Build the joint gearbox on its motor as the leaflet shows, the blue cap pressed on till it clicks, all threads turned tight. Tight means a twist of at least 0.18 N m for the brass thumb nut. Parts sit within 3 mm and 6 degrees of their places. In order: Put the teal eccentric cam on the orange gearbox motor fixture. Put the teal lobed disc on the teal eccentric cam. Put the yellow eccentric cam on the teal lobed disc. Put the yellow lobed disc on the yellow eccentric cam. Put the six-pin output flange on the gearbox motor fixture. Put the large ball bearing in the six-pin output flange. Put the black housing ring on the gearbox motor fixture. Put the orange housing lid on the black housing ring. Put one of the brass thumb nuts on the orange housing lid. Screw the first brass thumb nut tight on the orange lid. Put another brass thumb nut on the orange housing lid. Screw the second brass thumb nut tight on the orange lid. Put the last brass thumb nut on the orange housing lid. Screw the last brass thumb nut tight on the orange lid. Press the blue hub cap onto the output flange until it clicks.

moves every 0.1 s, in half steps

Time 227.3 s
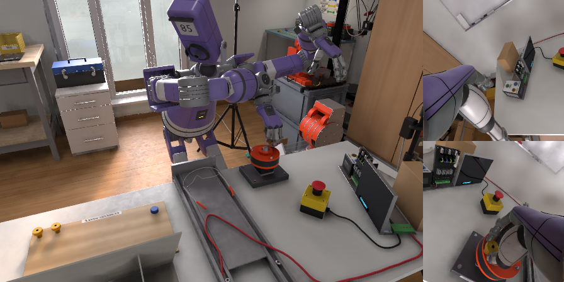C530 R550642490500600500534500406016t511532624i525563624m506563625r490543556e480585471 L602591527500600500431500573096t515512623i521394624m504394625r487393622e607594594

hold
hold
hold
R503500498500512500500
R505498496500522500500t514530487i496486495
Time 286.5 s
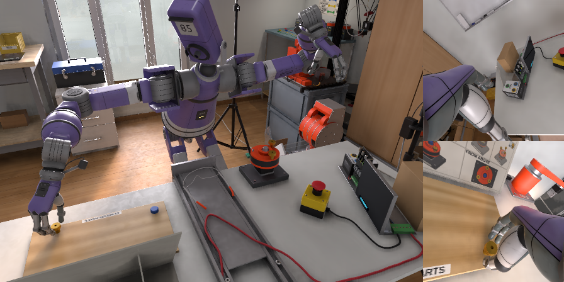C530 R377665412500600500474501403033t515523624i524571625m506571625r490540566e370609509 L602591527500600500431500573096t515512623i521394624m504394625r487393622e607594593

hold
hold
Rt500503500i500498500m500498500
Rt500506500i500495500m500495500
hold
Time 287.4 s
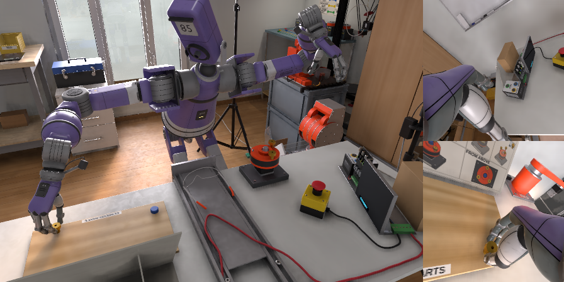C530 R377665412500600500474500403021t515528625i524563626m506564626r490540566e370609509 L602591527500600500431500573096t515512623i521394624m504394625r487393622e607594593

Rt501506498i499498499m500499499r500500499
Rt501511497i499497499m500497498r500500497
Rt501513496i499495498m500495497
Rt501511497m500495498r500500497
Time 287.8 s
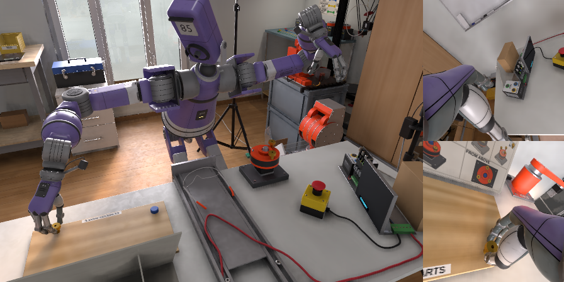C530 R377666412500600500474500403019t515530624i524564625m506564625r490540563e370609509 L602591527500600500431500573096t515512623i521394624m504394625r487393622e607594593

Rt501511497i499494498m500494498r500500497
hold
Rr500500497
hold
R500498500r500501497
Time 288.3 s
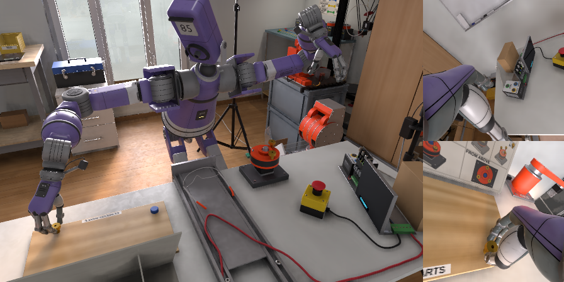C530 R377666412500600500474500403019t515530624i524564625m506564625r490541559e370609509 L602591527500600500431500573096t515512623i521394624m504394625r487393622e607594593

R500484500
R500462500
R503428500r500501498
R507398502
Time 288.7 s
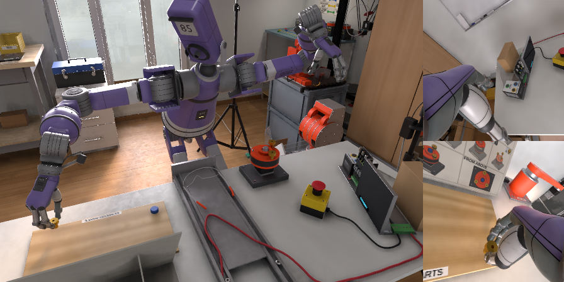C530 R377658412500600500474500403019t515530624i524564625m506564625r490542557e370608509 L602591527500600500431500573096t515512623i521394624m504394625r487393622e607595593

R519378508
R532380516501496502500
R559394528501482502500e505496494
R585416538500466500500e503500498
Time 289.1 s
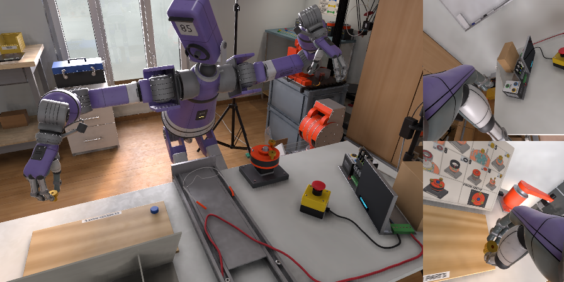C530 R384634415500600500479500402019t515530624i524564625m506564625r490542556e371607508 L602591527500600500431500572096t515512623i521394624m504394625r487393622e607595593

R602454547500454500500e499504506
R617480553502444499500e497504510
R620498557503438500500e498504507
R622502557502432499500e501504502
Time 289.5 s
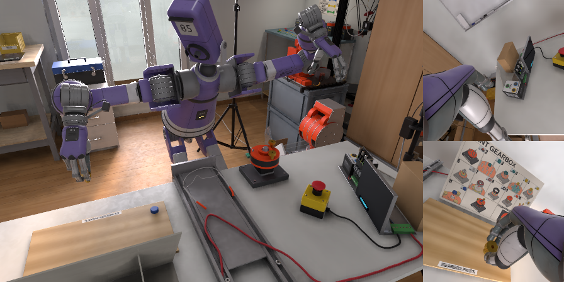C530 R407628425499600500516500401019t515530624i524564625m506564625r490542556e370608510 L602591527500600500431500573096t515512623i521394624m504394625r487393622e607594593

R622502557502428499500e504500492
R625502557502424499500e507494482
R625502557502420499500e511488471
R625502557502418499500
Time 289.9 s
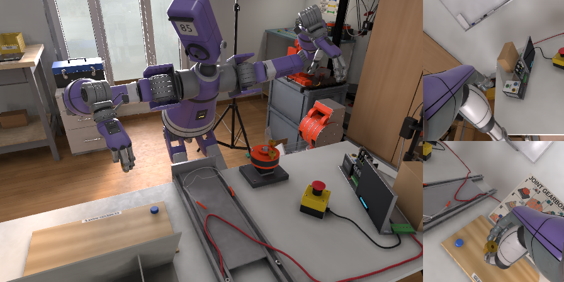C530 R432628437499600500564501423019t515530624i524564625m506564625r490542556e371607507 L602591527500600500431500572096t515512623i521394624m504394625r487393622e607594594

R622500557503416498500
R622500557503416498500
R626502559502414499500
R625502557502414499500
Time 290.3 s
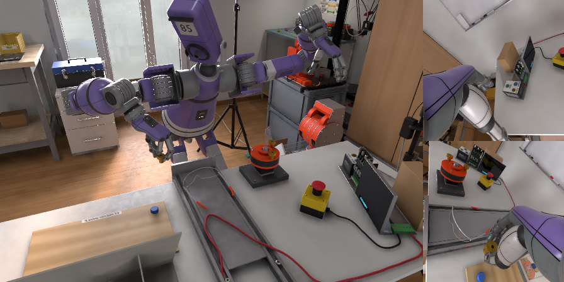C530 R457628448499600500596501471019t515530624i524564625m506564625r490542556e377601495 L602591527500600500431500573096t515512623i521394624m504394625r487393622e607594593

R628500558502414499500e570462413
R624500556502418499500e582462414
R621502555502422499500e595464417
R624502559502424499500e615470416
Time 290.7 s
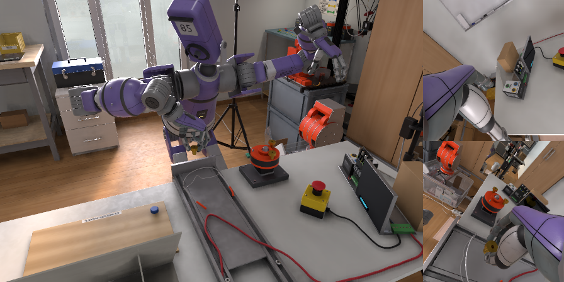C530 R483628460499600500595501530019t515530624i524564625m506564625r490542556e394593477 L602591527500600500431500572096t515512623i521394624m504394625r487393622e607595593

R622500557502428499500e626474425
R622500557502432499500e637482435
R624500559502438499500e646484447
R620502557502446499500e646492463
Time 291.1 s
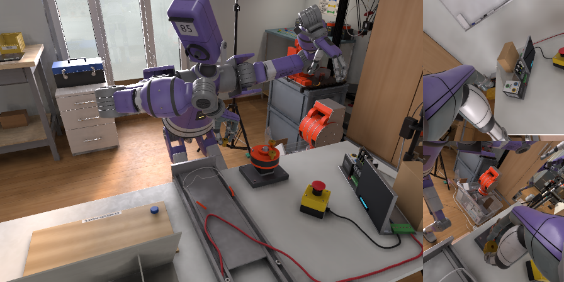C530 R508628472499600500570501571019t515530624i524564625m506564625r490542556e422589463 L602591527500600500431500572096t515512623i521394624m504394625r487393622e607595593

R614506553499454498500e641500477
R601514546499464498500e624504490
R578526536499480498500e589510497
R548536523e547514499
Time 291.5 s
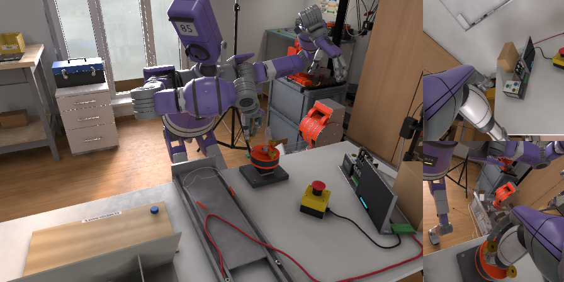C530 R529631481499600500549501587019t515530624i524564625m506564625r490542556e448589460 L602591527500600500431500572096t515512623i521394624m504394625r487393622e607594593

R523536510e519516498
R507526502e506512498
R500516500e499508498
Re494502499
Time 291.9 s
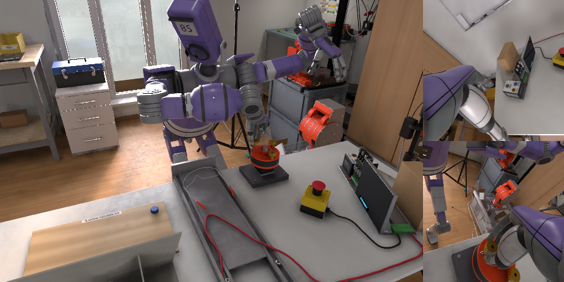C530 R532637483499600500549501587019t515530624i524564625m506564625r490542556e451592460 L602591527500600500431500572096t515512623i521394624m504394625r487393622e607595593

hold
hold
R500500500502498499500
R498504501502498496500
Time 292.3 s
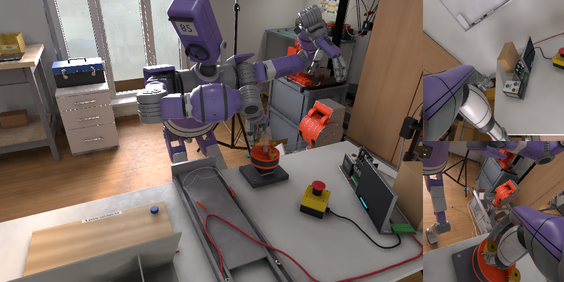C530 R532637483500600500549500587019t515530624i524564625m506564625r490542556e450592460 L602591527500600500431500573096t515512623i521394624m504394625r487393622e607594594

R498508501502500493500
R497510500502500493500
R498510501501500494500
R498512501
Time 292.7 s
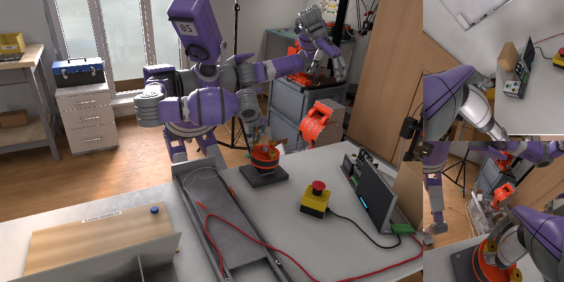C530 R532638483504600501548497588019t515530624i524564625m506564625r490542556e448594459 L602591527500600500431500573096t515512623i521394624m504394625r487393622e607594594

R500510500
R500510500
R500506500
hold
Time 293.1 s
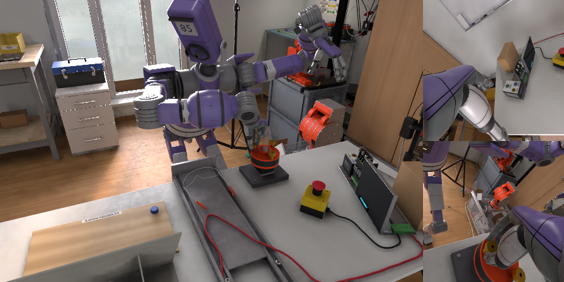C530 R532640483505600501548497587019t515530624i524564625m506564625r490542556e448596459 L602591527500600500431500572096t515512623i521394624m504394625r487393622e607594594

hold
R501500502499516506500
R502500503500534510500t500512497i499493499m500493498r500501500e487476500
R502498503501556507500
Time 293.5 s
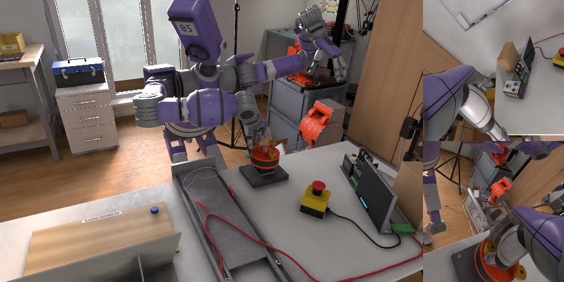C530 R532640483501600501558499582019t514529624i524563625m506564625r490542556e447594459 L602591526500600500431500573096t515512623i521394624m504394625r487393622e607594593

R501500502500576503500i499494499
R500500500500584500500t502514496i499495498e451440515
R500500500500584500500
R500500500500584500500
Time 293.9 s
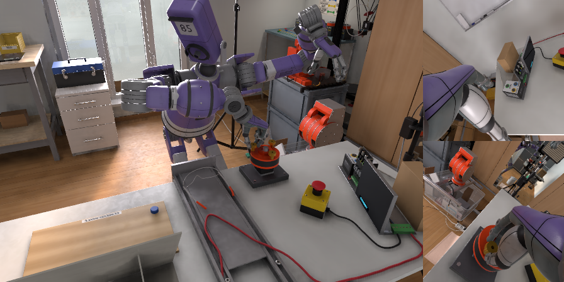C530 R532640483499600500593501537019t514529624i524563625m507563625r490543556e438582462 L602591527500600500431500573096t515512623i521394624m504394625r487393622e607594593

R500500500502580499500
R498500501502576499500e503454520
R498500501500574500500t503513497e511496501
R500502500498584501500e528532484
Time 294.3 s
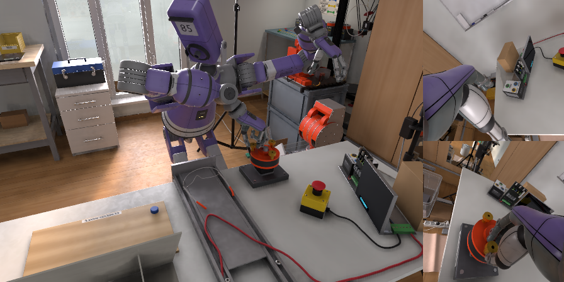C530 R532640483500600501599500484019t513530624i524563625m507564625r490543556e438572466 L602591527500600500431500572096t515512623i521394624m504394625r487393622e607595594

R500500500500600500500e557544482
R500500500500614500500
R503500500500620500500
R502500499498626501500
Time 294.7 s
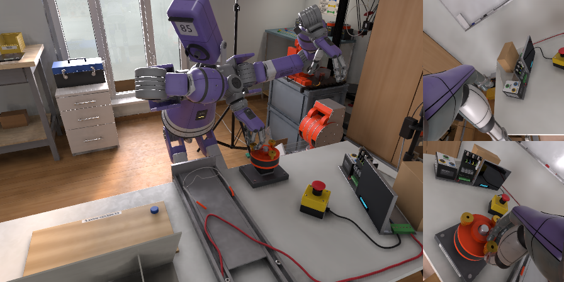C530 R532640483500600501561500421019t515530624i524563625m507564625r490543556e453575465 L602591526500600500431500573096t515512623i521394624m504394625r487393622e607594593

R500500500500628503500e621480538
R500500500500610503500t502507498i499497499m499497498
R500500500500578503500t500501500i500499500m500499500
R500500500498524501500t500499500i500501500m500501500
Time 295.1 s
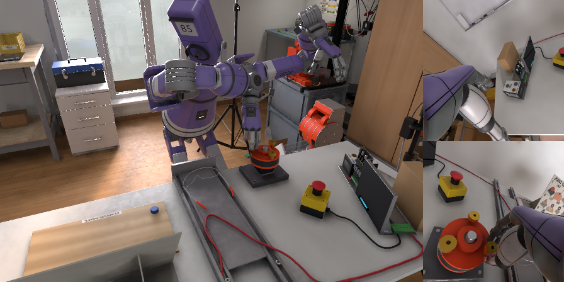C530 R532640483501600500489500401020t514528625i524563625m506564625r490543556e472573471 L602591527500600500431500572096t515512623i521394624m504394625r487393622e607595593

R500500500500450500500t500499500i500502500m501502500e463500485
R498500501501398502500t501499500i500503500m500503500
R497500500501378502500t500498500i500503500m500503500e389516462
R498502501500374500500t500497500i500503500m500503500
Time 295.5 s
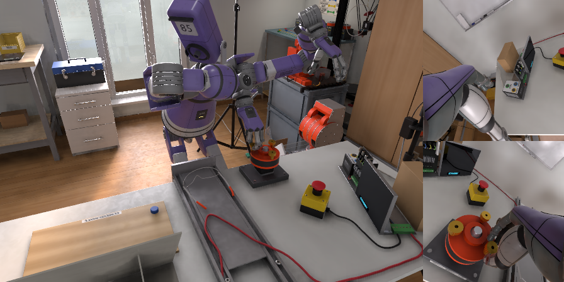C530 R532640483500600501544501410025t514527625i524566625m507567625r490543556e459574466 L602591527500600500431500573096t515512623i521394624m504394625r487393622e607594594

R498502501500378500500r500499503e384538471
R498500501502384499500r500498505e399530484
R499498498502396499500t501500500i500501500r500499505
R500498497500404497500r500499505
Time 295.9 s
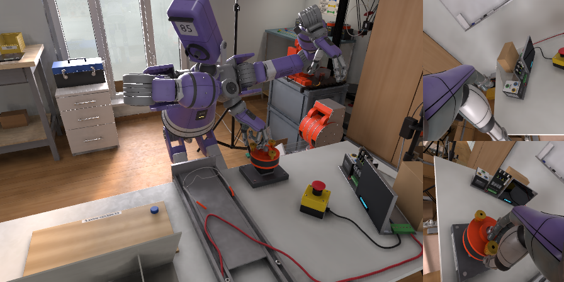C530 R532640484499600500596501471029t514524625i524568625m507569625r490542560e439580462 L602591527500600500431500573096t515512623i521394624m504394625r487393622e607595594

R502500499502410499500r500499505
R502500499502412499500e496562485
R502500499502412499500e515594481
R500500497502404499500r500500501e539612482
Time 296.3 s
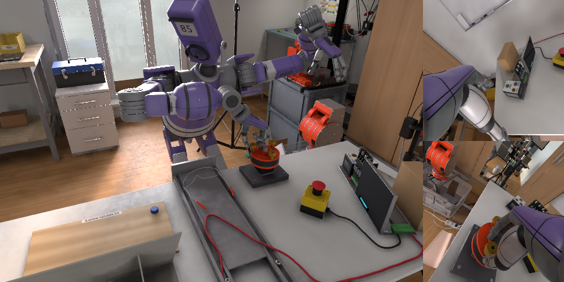C530 R532640483500600500594500533029t515524625i524569625m507569625r490541565e437594459 L602591527500600500431500572096t515512623i521394624m504394625r487393622e607595593

R499500498501390502500t500502500m500499500
R500502500503398500500t500507499i500495500m500495500
R502500503502430499500i500491500
R501500502500494500500t500506500i500496500m500495500
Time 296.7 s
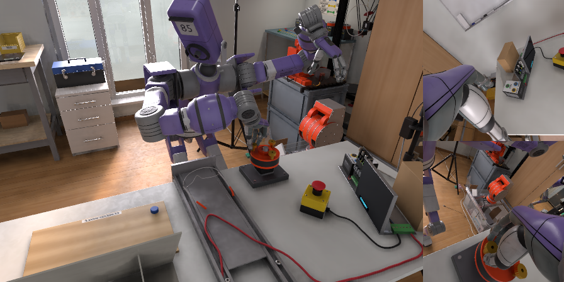C530 R532640483501600501554499584022t515528624i524564625m507565625r490541566e449606458 L602591527500600500431500572096t515512623i521394624m504394625r487393622e607594594

R500500500498564501500t500499500i500495500m500495500
R499500498498602501500t500504499i499499500m499499500
R498500501500606500500t501509497i499496499m499496498r500500498
R500500500500602500500t502514496i498495498m499494497r500500497
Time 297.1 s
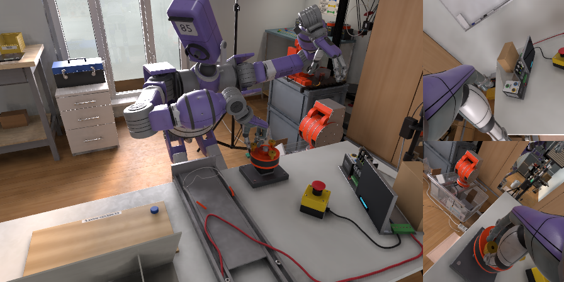C530 R532640483499600500591500541020t515529624i524563626m506564626r490541565e439602458 L602591527500600500431500573096t515512623i521394624m504394625r487393622e607594594

R500500500500600500500i499494498m500493497
R500500500500596500500t502513497i499493498m500492497r500500497
R500500500500602500500r500500497
R500500500500608500500
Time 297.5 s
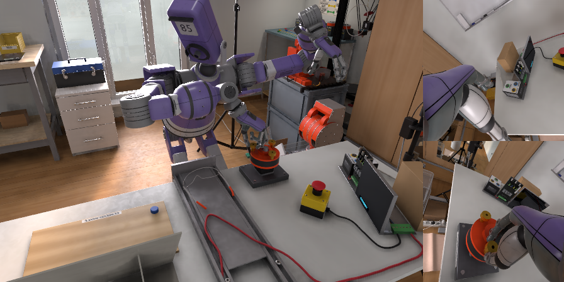C530 R532641483499600500596501472018t515530624i524563625m506564626r490541561e439594459 L602591527500600500431500572096t515512623i521394624m504394625r487393622e607594594

R500500500499616498500r500500497
R500500500499622498500e608466515
R500500500500624500500e620460528
R500500500501626502500r500501498e616424549
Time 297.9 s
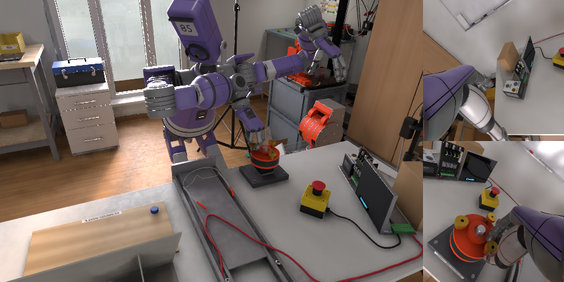C530 R532641484500600501543501410019t515530624i524563625m506564625r490541558e459587462 L602591527500600500431500572096t515512623i521394624m504394625r487393622e607594593

R500500500498612501500t501508498i499496499m500496498e596420555
R500498500498582501500t500501500i500499500m500499500r500500501e567450544
R500500500498530501500t500499500i500501500m500501500e526476520
R499500498500456500500t500499500i500502500m500501500
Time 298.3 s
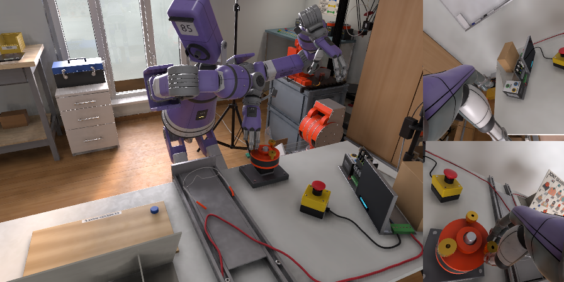C530 R532641483500600500487500401021t515528625i525563626m506565626r490541558e473576470 L602591527500600500431500573096t515512623i521394624m504394625r487393622e607594593

R497500500500400500500t500498500i500503500m500502500e417500471
R498500501502380499500t500498500i500503500m500503500
R500500500502372499500t500497500i500503500m500504500e377526466
R500500500502374499500i500503500r500499502
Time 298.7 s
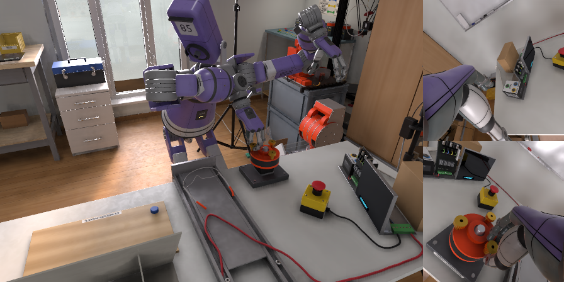C530 R532641483499600501559501420027t515526625i525567626m506568626r490541559e454578464 L602591527500600500431500573096t515512623i521394624m504394625r487393622e607595594

R500498500499378498500t500499500r500499504
R500498500500392497500i499501500r500500505e420538488
R500498500500400497500r500500504
R502498499500406497500r500500503
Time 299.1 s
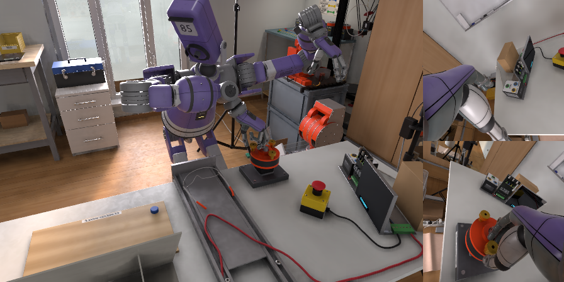C530 R532641484499600500599501485030t515525625i524569626m506569626r490540564e437585461 L602591527500600500431500573096t515512623i521394624m504394625r487393622e607595593

R502498499500408497500e494556489
R502498499502410499500e513584485
R502500499502402499500r500500501e540598487
R502502499502390499500t500502500i500498500m500498500
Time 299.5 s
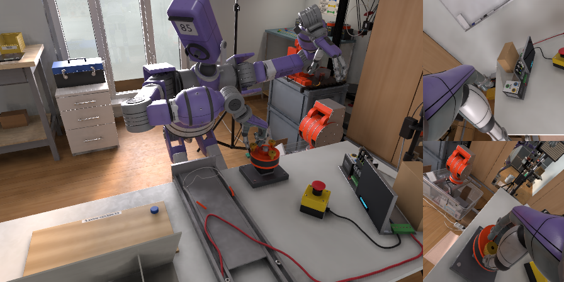C530 R532640483500600500586500550030t515525625i524569626m506569626r490540566e440601458 L602590527500600500431500573096t515512623i521394624m504394625r487393622e607594594

R500502500502402499500t500506500i500494500m500494500
R501500502500430500500
R500500500498492501500t500506500i500494500m500494500
R500502500498566501500t500502499i500498499m500499499
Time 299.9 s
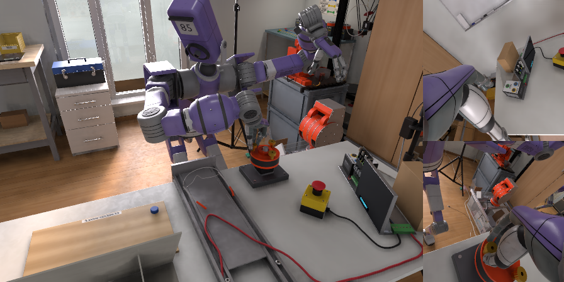C530 R532641484500600501556499583021t516527625i524563626m506564626r490540566e449606458 L602591527500600500431500572096t515512623i521394624m504394625r487393622e607594594

R499500498498606501500t500508498i500497499m500497499r500500499e423464499
R500500500500610500500t502512496i499495498m500495497r500500497
R500500500502602499500t502514496i499494498m500492497
R500500500500600497500t502512497i499493498r500500497
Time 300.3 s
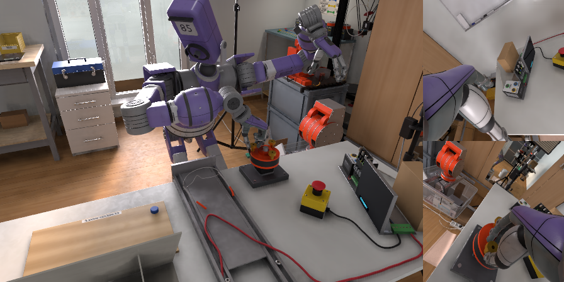C530 R532641484499600500597501524019t515530624i524563625m507564625r490540564e437599459 L602591527500600500431500572096t515512623i521394624m504394625r487393622e607594594

R500498500499598498500t502513496m499492497r500500497
R500498500500600500500t502512497r500500497
R500500500500610500500i498493498r500500497
R500500500500614500500
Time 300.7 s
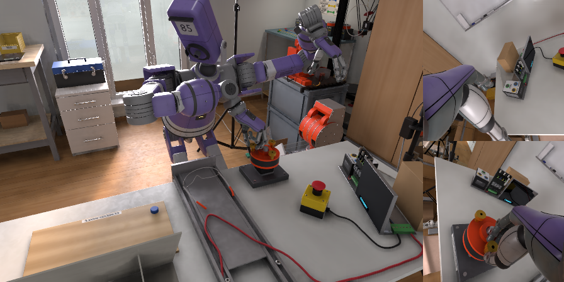C530 R532641484499600501589501454018t516530624i524563625m506564625r490540560e442592459 L602591527500600500431500572096t515512623i521394624m504394625r487393622e607594594

R502500499500622500500r500501497
R500500500500626500500e619460527
R500500500498628501500e620432547
R500498500500612503500t500508498i499496499m500496499e600424557
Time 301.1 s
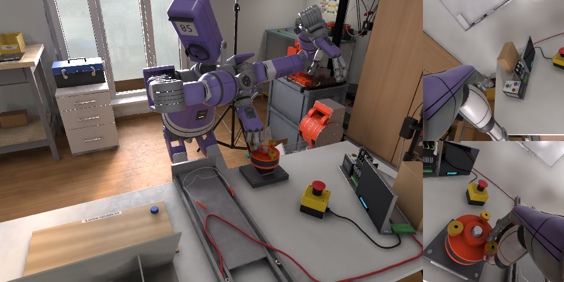C530 R532641483501600501521501402018t516529624i524563625m506563625r490541557e465583465 L602591526500600500431500572096t515512623i521394624m504394625r487393622e607595593

R498498501498580501500t500501500i500499500m500499500r500500501
R498498501498546501500t500499500i500501500m500501500
R497500500500520500500t500498500i500501500m500501500
R500500500500506500500t500498500i500502500m500502500
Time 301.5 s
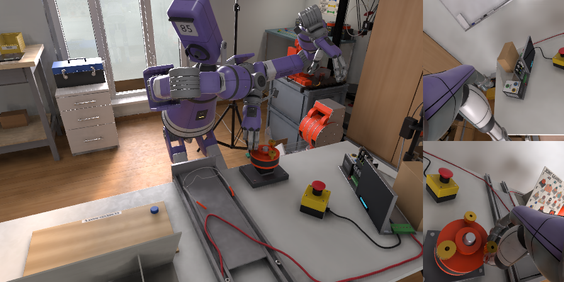C530 R532641483500600500481500402022t516527625i524564626m506565626r490541558e474578470 L602591526500600500431500573096t515512623i521394624m504394625r487393622e607595593

Rt500498500i500503500m500503500
Rt500497500i500504500m500503500
Rt500498500r500499502
Rm500502500r500499504
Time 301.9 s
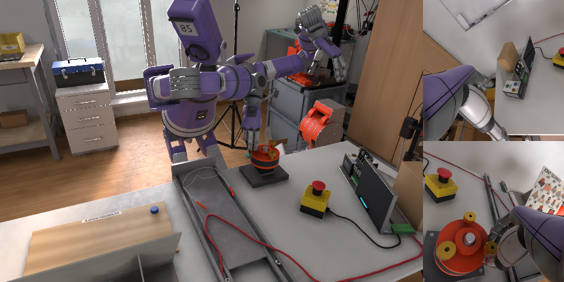C530 R532641483500600500480500402028t516525625i524568626m506568626r490541559e474578470 L602591527500600500431500573096t515512623i521394624m504394625r487393622e607595593

R500500500500480500500r500499506e488494497
R500500500500436500500t499500500
R499500498500396500500r500500503e413500469
R497500500502376499500
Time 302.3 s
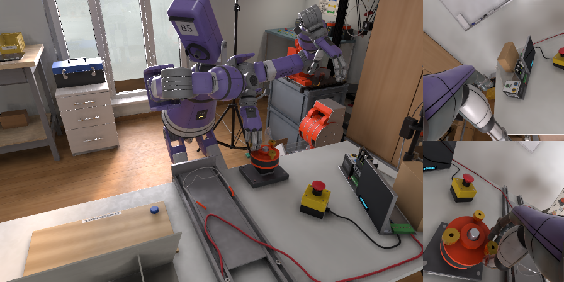C530 R532641483500600500521500402030t515524625i524569626m506569626r490540565e465577467 L602591527500600500431500573096t515512623i521394624m504394625r487393622e607595594

R498498501502376499500r500500501e382526468
R500500500500374500500
R500500500499382498500e398530486
R500500500500392497500
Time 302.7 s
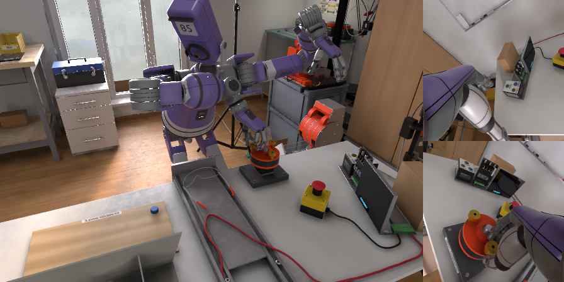C530 R532641484499600500588501452030t515524625i524569626m506569626r490540565e443583461 L602591527500600500431500573096t515512623i521394624m504394625r487393622e607595593

R502496499500402497500e446522496
R500498497502408499500
R502498499502408499500e491552489
R502500499502410499500e515590483
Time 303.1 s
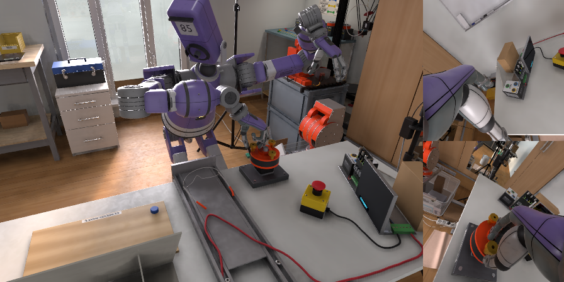C530 R532641484499600499598501518030t515524625i524569626m506569626r490540566e436590460 L602591527500600500431500573096t515512623i521394624m504394625r487393622e607594594

R502502499502400499500e542602485
R500502497503390500500t500502500i500498500m500499500
R500500500502402499500t500506500i500494500m500494500
R501498502500432500500
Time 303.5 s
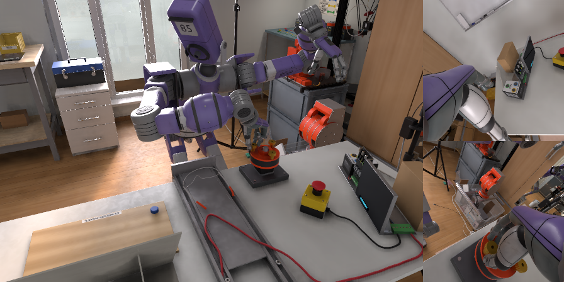C530 R532641483500600501563499578026t515526625i524567626m506567626r490540566e447606458 L602591526500600500431500572096t515512623i521394624m504394625r487393622e607595593

R501500502498494501500t500506500i500494500m500494500
R500500500498564501500t500502499i500498499m500499499
R499500498498602501500t500508498i499497499m500498499e426466499
R500500500500608500500t502512496i499495498m500495497r500500497
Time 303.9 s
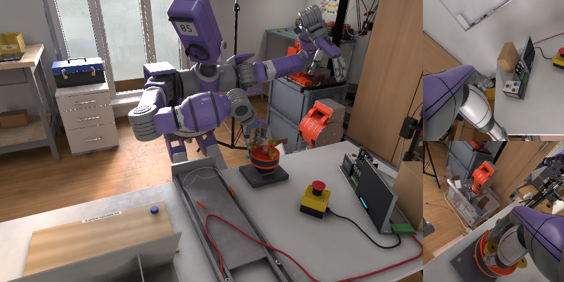C530 R532641483499600500581501558020t514529625i524563626m506565626r490540566e442604458 L602591527500600500431500573096t515512623i521394624m504394625r487393622e607595593

R500500500502604499500t502514496i498493498m500493497
R500500500500598497500r500500497
R500498500499600498500t503513497m500493498r500500497
R501498502500600500500i499493498
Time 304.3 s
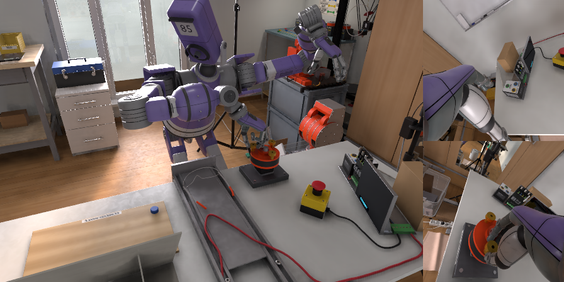C530 R532641483500600500600500490019t514530624i524563625m506564625r490540562e437595459 L602591527500600500431500573096t515512623i521394624m504394625r487393622e607595593

R501500502500608500500i499492498r500500497
R500500500500614500500
R500500500500620500500r500501497
R501500502500624500500e618464525
